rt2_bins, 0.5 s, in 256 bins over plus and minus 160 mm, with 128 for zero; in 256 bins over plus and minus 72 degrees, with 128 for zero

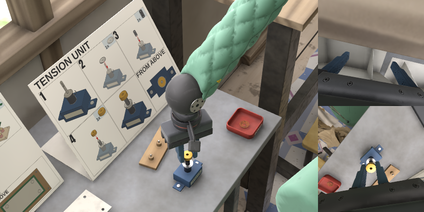R 480 -150 88, 0 0 -100, 53 85 0, 24. L 913 139 196, 0 0 -100, 0 -100 0, 110. Camera 35 500 1096, 43 -54 -73, -81 -58 -5

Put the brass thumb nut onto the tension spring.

0 128 128 128 128 128 56 227 128 128 128 128 128 128 0
